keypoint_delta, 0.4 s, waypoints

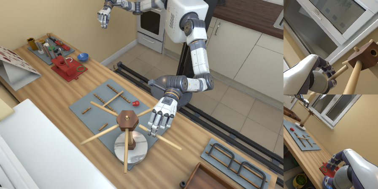R -275 642 1159, -17 87 -47, -20 -50 -84, 20, tips 15 29 124, 24 64 126, 6 64 125, -10 40 66, -21 39 60. L 42 546 261, -29 64 -71, 33 76 56, 8, tips 15 -35 124, 23 -58 126, 6 -58 125, -11 -42 57, -22 -41 52. Base. Camera 850, 0 78 62, 100 0 0

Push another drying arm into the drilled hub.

R500500500502502504500497496t500499500i500500500m500500500r500500499l500500500 L495502502500492494505504503t500491497i499505498m500504498r500500500l500500500 B500500500
